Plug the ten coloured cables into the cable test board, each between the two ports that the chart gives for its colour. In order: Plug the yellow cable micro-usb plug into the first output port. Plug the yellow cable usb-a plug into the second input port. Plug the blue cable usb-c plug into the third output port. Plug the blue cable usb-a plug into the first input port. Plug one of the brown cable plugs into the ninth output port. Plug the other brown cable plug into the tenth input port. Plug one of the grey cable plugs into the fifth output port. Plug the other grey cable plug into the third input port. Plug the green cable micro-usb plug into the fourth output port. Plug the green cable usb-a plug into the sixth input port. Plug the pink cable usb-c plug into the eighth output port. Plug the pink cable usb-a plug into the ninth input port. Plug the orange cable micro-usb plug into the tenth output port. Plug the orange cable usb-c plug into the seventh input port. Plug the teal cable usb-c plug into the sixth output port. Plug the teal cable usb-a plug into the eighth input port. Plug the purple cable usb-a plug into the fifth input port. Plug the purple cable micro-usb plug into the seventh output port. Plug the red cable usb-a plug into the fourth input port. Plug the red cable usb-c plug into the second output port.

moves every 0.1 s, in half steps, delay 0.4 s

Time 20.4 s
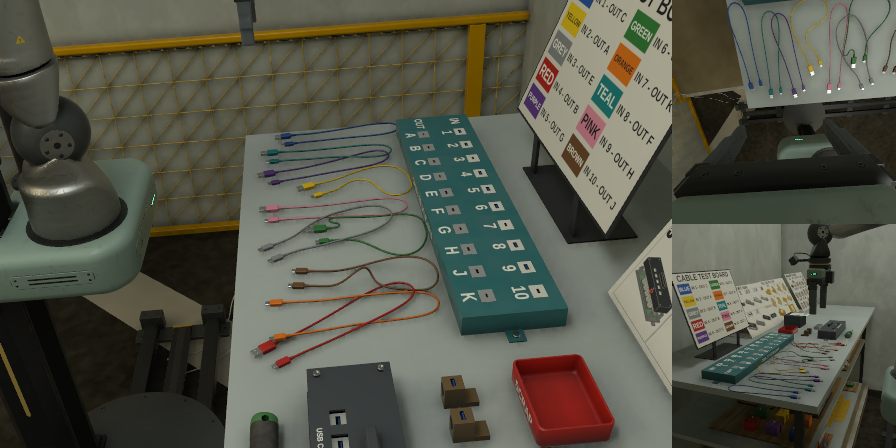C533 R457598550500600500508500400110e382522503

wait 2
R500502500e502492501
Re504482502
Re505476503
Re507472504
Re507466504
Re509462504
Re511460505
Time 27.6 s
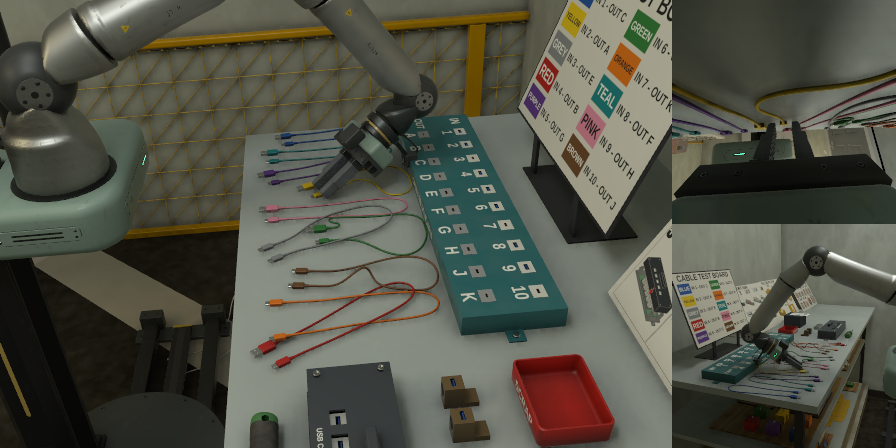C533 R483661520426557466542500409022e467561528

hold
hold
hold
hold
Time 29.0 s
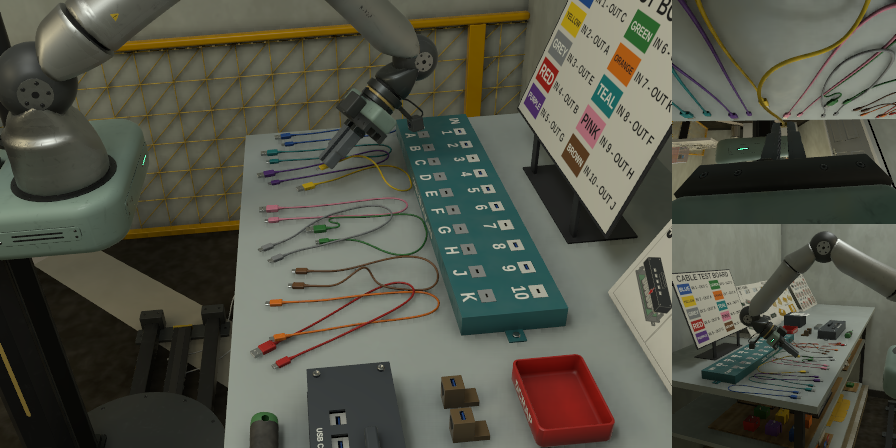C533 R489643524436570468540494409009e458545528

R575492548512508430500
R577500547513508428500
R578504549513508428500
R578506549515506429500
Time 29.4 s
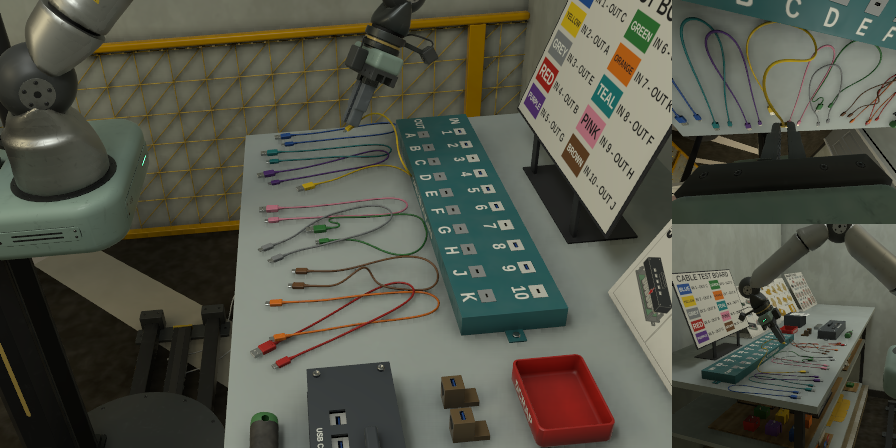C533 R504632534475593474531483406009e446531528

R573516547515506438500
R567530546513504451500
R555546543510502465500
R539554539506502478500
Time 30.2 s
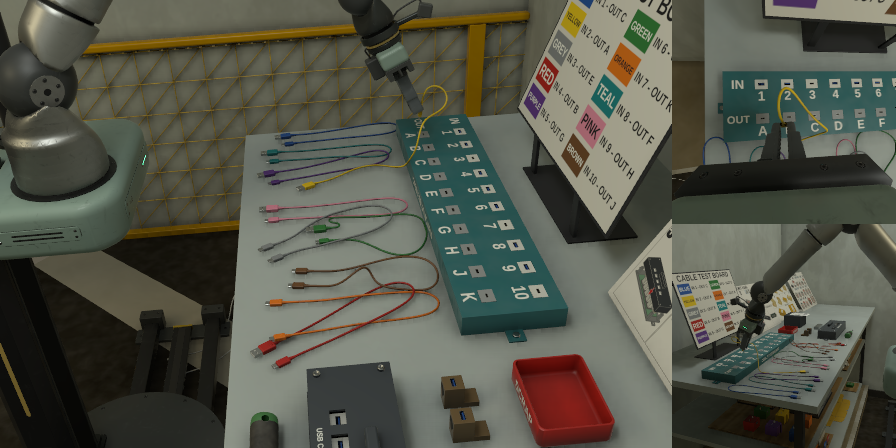C533 R531643554545589490509484402009e438530542

R497516514
R499512506
R501510503
R499506502
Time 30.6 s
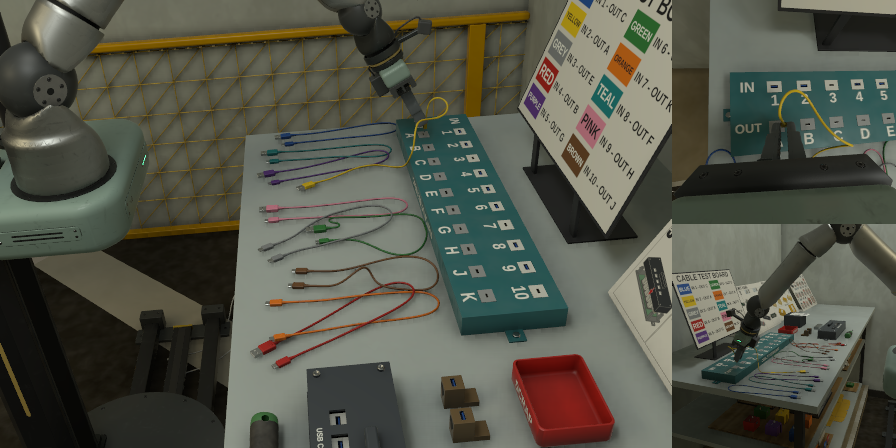C533 R532649558547588490508484402009e439536549

hold
hold
hold
hold
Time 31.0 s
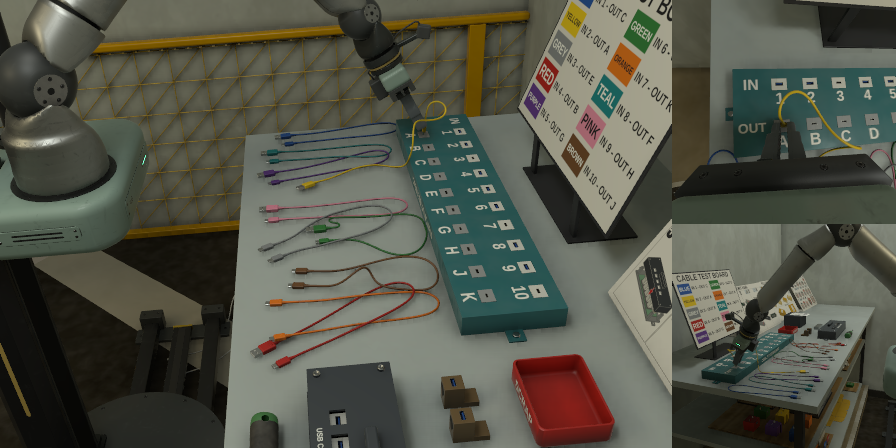C533 R532650559547588490508484402009e440537550

hold
hold
hold
hold
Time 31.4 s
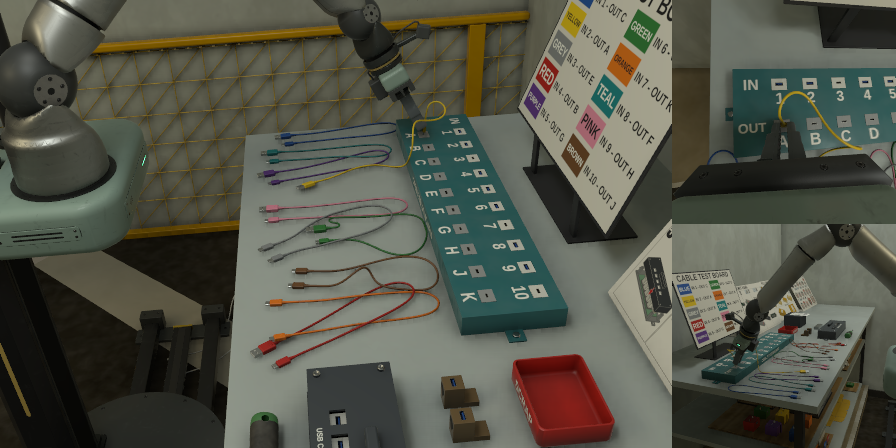C533 R532650559547588490508484402009e440537550

hold
hold
hold
hold
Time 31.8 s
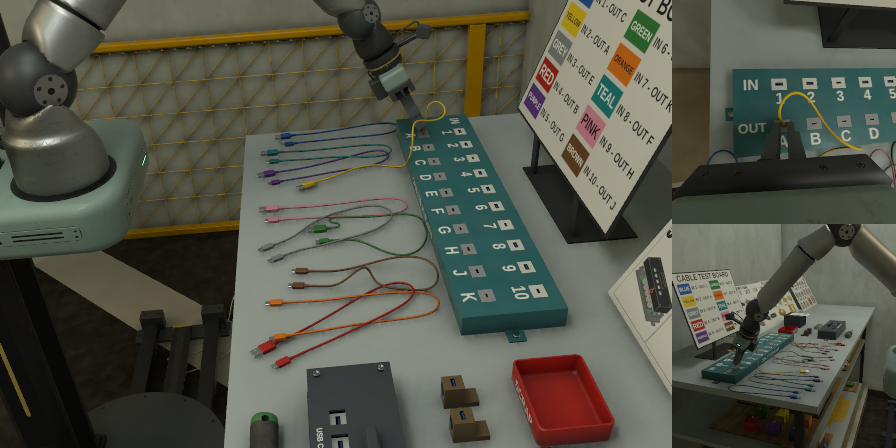C533 R532650559547588490508484402009e440537550

hold
hold
hold
hold
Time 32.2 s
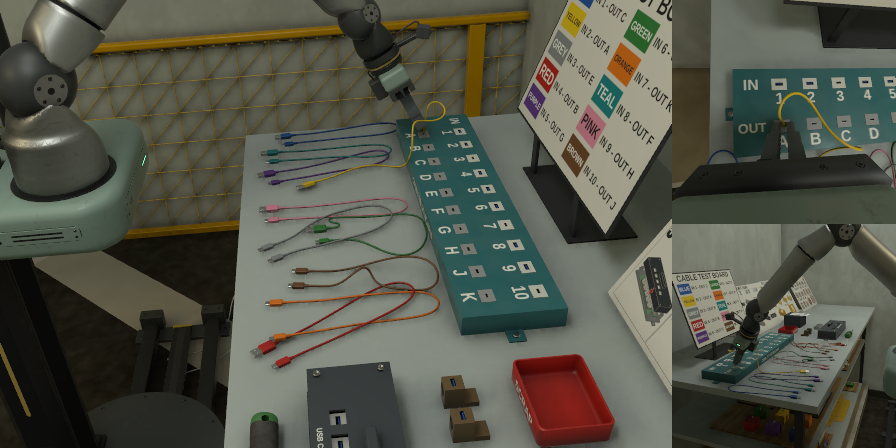C533 R532650559547588490508484402009e440537550

hold
hold
hold
hold
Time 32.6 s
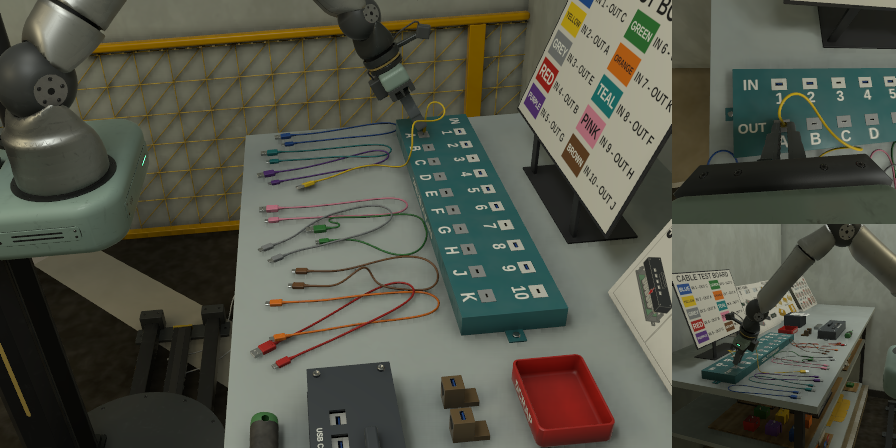C533 R532650559547588490508484402009e440537550

R499502502
R499500502
R501500503
R504500502
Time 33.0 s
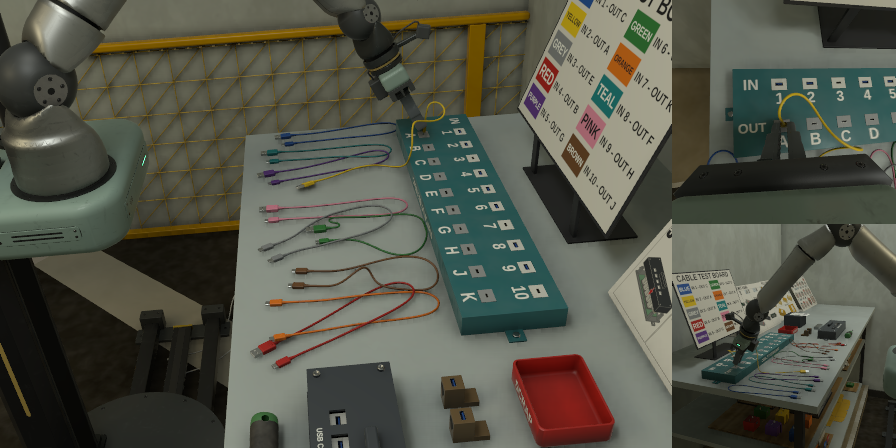C533 R532650559547588490508484402009e440537550

R504502500
R504502500
R502502501500498496500
R500502504502498492500
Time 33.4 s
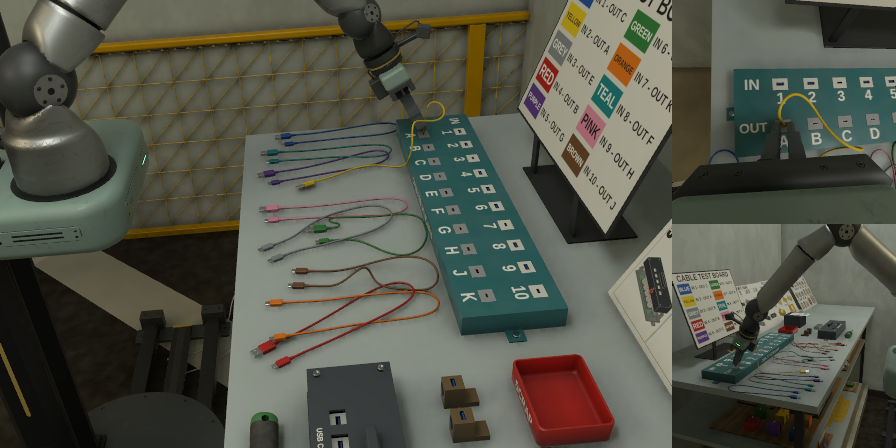C533 R532651560547588490508484402009e440537550

R497502505505500489500
R496504507509500487500
R495504506514498480500
R496506505517498479500
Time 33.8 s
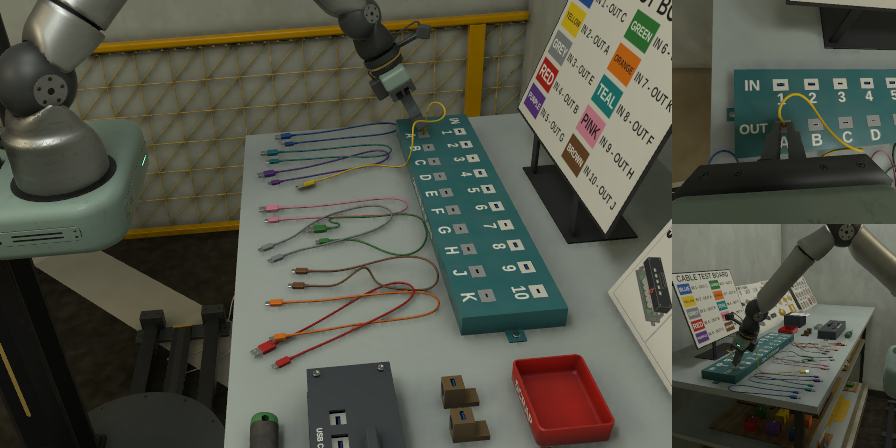C533 R532651560550586491508484402009e439538551

R497508501519498489500
R499508497517498497500
R499510497510500503500
R499510497503500504500
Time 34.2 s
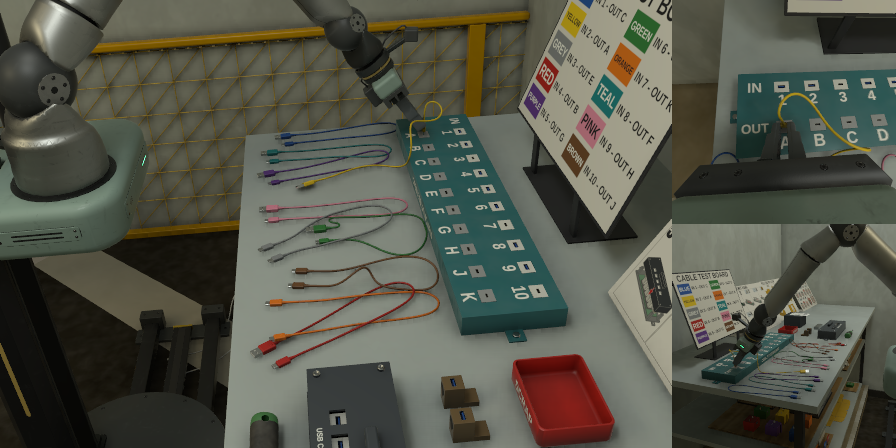C533 R531651560561579499507493400009e434538556

hold
hold
hold
hold
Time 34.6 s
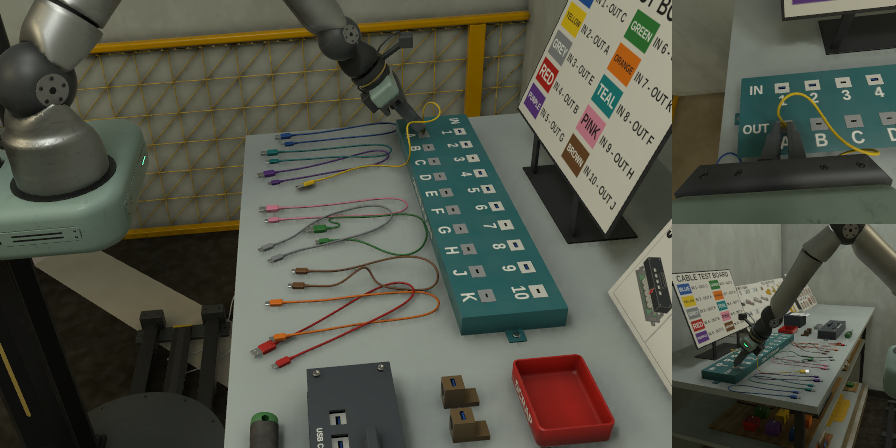C533 R531651560561579505508500400009e437536552

hold
R501512498498500504500
R503516499
R503520499499500506500
R503522499
hold
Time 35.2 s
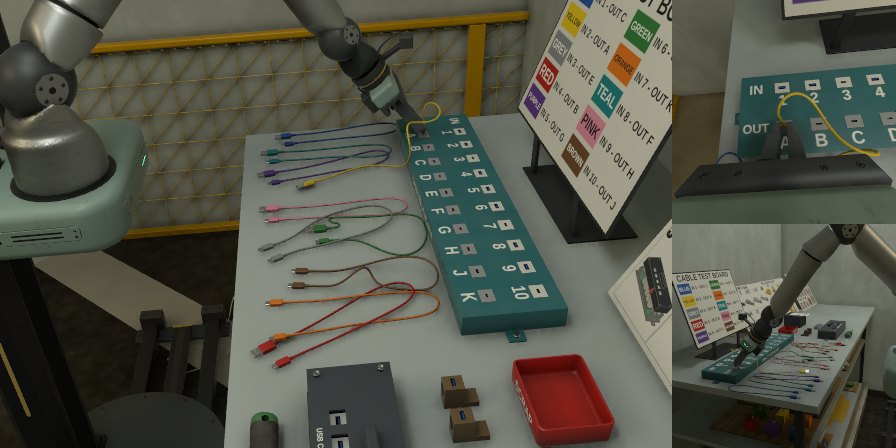C533 R531651560561579505508500400009e437536551

hold
hold
hold
hold
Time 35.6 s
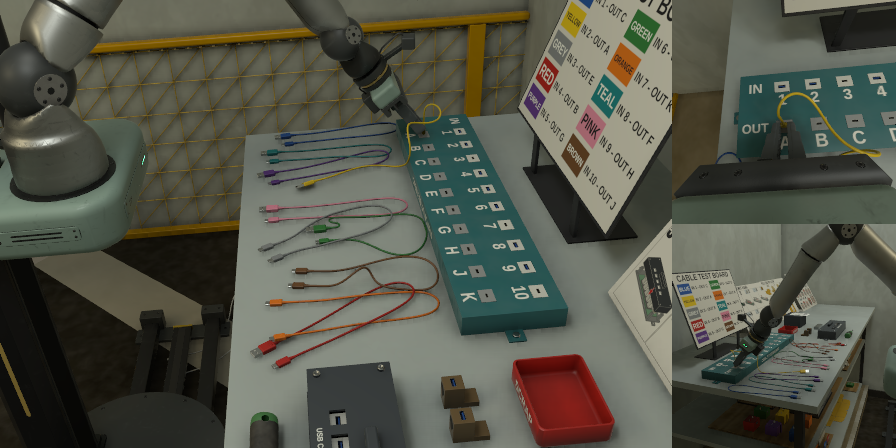C533 R531652560560580505508500400009e438536550

R502512501
R502506501499500502500
R500502500498500499500
R500496500499500497500
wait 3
